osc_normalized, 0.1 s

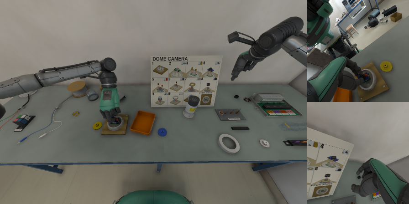R 632 -387 903, 1 0 -100, 87 -49 1, 20, tips 14 23 125, 15 70 126, 6 44 74, -10 41 66, -21 39 59. L 479 192 782, 1 -1 -100, 100 4 1, 9, tips 17 -35 125, 25 -57 126, 7 -61 126, -10 -43 56, -22 -42 51. Base. Head 0 32. Camera 202 0 1177, 68 0 -74, 0 -100 0

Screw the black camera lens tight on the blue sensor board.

[0.000, 0.000, 0.000, 0.000, 0.000, 0.000, 0.60, 0.000, 0.000, 0.000, 0.000, 0.000, 0.000, 0.000, 0.000, 0.000, 0.000, 0.000, 0.000, 0.000, 0.000, 0.000, -0.003, -0.004, 0.002, -0.002, -0.008, 0.309, 0.64, -0.001, 0.024, 0.000, 0.001, -0.038, 0.000, 0.000, -0.023, -0.003, 0.001, 0.014, 0.013, -0.002, 0.006, 0.013, 0.000, 0.000, 0.000, 0.000, 0.000]
